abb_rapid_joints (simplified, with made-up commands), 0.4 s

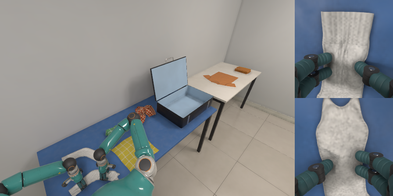R joints 124 57 -96 133 -91 71 147, 357 -89 19, 1 -1 -100, -69 72 -1, 31, tips 0 -24 145, 12 24 147, -12 24 147. L joints 126 54 -98 120 -86 69 100, 410 70 18, 0 0 -100, 99 16 0, 31, tips 0 24 145, 12 -25 146, -12 -24 147. Torso joints 365. Base. Camera -232 22 1011, 63 -53 -56, -65 -76 -1
T_ROB_R: MoveAbsJ [124.2,57.3,-96.5,132.7,-90.5,70.5,147.1], v10, fine, tool0;
T_ROB_R: g_MoveTo 30.8;
T_ROB_R: Set_thumb [0.0,-24.1,145.3];
T_ROB_R: Set_index [11.5,24.1,146.6];
T_ROB_R: Set_middle [-11.5,23.6,146.8];
T_ROB_L: MoveAbsJ [125.8,54.0,-98.2,120.5,-85.9,68.5,100.4], v10, fine, tool0;
T_ROB_L: g_MoveTo 31.5;
T_ROB_L: Set_thumb [0.0,24.0,145.4];
T_ROB_L: Set_index [11.5,-24.7,146.5];
T_ROB_L: Set_middle [-11.5,-24.4,146.9];
Set_torso [364.6];
Set_base [0.0,0.0,0.0];

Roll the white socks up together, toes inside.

T_ROB_R: MoveAbsJ [124.2,57.1,-96.5,132.7,-90.6,70.6,147.2], v10, fine, tool0;
T_ROB_R: g_MoveTo 15.3;
T_ROB_R: Set_thumb [0.0,-16.1,145.3];
T_ROB_R: Set_index [11.5,16.1,146.6];
T_ROB_R: Set_middle [-11.5,14.7,146.8];
T_ROB_L: MoveAbsJ [125.7,54.0,-98.2,120.5,-86.1,68.5,100.5], v10, fine, tool0;
T_ROB_L: g_MoveTo 16.1;
T_ROB_L: Set_thumb [0.0,15.9,145.4];
T_ROB_L: Set_index [11.5,-16.7,146.5];
T_ROB_L: Set_middle [-11.5,-15.7,146.8];
Set_base [0.0,-0.1,0.0];
